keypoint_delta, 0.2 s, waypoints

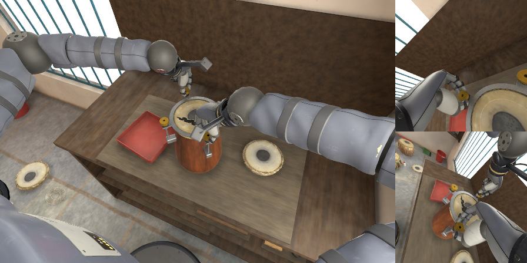R 9 493 354, 0 100 -1, -56 1 83, 19, tips 18 30 124, 23 63 125, 5 64 125, -10 43 56, -22 42 51. L -63 493 546, 0 100 0, -18 0 -98, 19, tips 15 -29 124, 24 -63 125, 6 -64 125, -10 -42 56, -22 -42 51. Base. Camera 789, -3 80 60, 100 4 0

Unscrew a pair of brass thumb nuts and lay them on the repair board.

R499500501498500518505499483t498512496i500496499m501496498r500500500l501499501 L500500501510500513490500484t502486496i499507498m500506497r500500500l501501501 B500500500
